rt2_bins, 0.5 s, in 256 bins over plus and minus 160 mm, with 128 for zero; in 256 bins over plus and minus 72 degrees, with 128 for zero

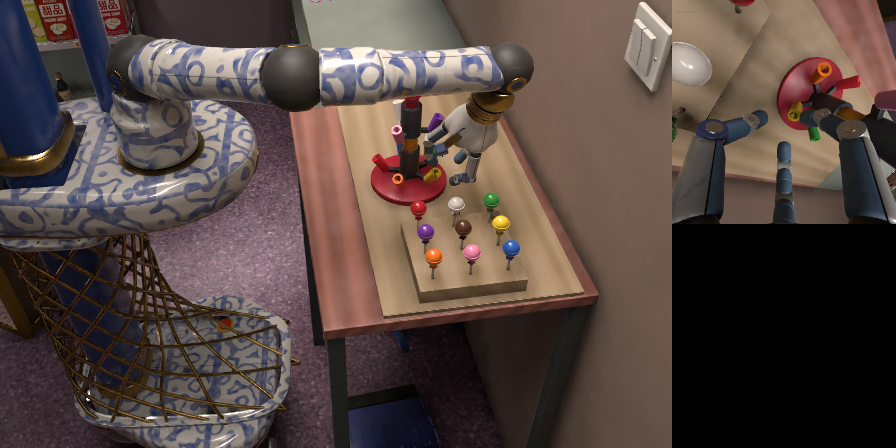R 587 -63 97, -25 25 -93, -21 93 31, 42, tips 0 -29 147, 25 14 147, -25 15 147. Base. Camera 390 -1074 916, -1 73 -69, 100 -2 -4

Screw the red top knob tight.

0 140 116 198 110 110 130 178 128 128 128 128 128 128 128 128 128 128 128 128
